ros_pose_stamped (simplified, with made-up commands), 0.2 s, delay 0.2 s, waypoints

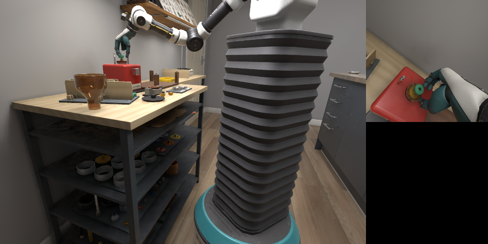R 486 -563 1038, 0 0 -100, 64 -77 0, 28, tips 16 24 125, 24 67 126, 6 67 125, -9 40 66, -21 39 60. Base. Camera 720 559 1025, -46 -83 -32, -88 48 2
pose: {position: {x: 0.4862, y: -0.5635, z: 1.0379}, orientation: {x: 0.941, y: 0.338, z: 0.000, w: 0.001}}
gripper: {position: 0.0280}
thumb: {thumb_x: 0.0158, thumb_y: 0.0244, thumb_z: 0.1247}
index: {index_x: 0.0237, index_y: 0.0675, index_z: 0.1255}
middle: {middle_x: 0.0062, middle_y: 0.0673, middle_z: 0.1254}
ring: {ring_x: -0.0094, ring_y: 0.0396, ring_z: 0.0655}
little: {little_x: -0.0211, little_y: 0.0393, little_z: 0.0596}
base: {forward: 0.0000, left: 0.0000, turn_left: 0.000}

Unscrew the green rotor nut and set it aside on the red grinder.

pose: {position: {x: 0.4981, y: -0.5372, z: 1.0377}, orientation: {x: 0.942, y: 0.337, z: 0.001, w: 0.001}}
gripper: {position: 0.0253}
thumb: {thumb_x: 0.0136, thumb_y: 0.0268, thumb_z: 0.1241}
index: {index_x: 0.0241, index_y: 0.0670, index_z: 0.1249}
middle: {middle_x: 0.0062, middle_y: 0.0668, middle_z: 0.1249}
little: {little_x: -0.0211, little_y: 0.0385, little_z: 0.0594}
base: {forward: 0.0000, left: -0.0003, turn_left: 0.000}
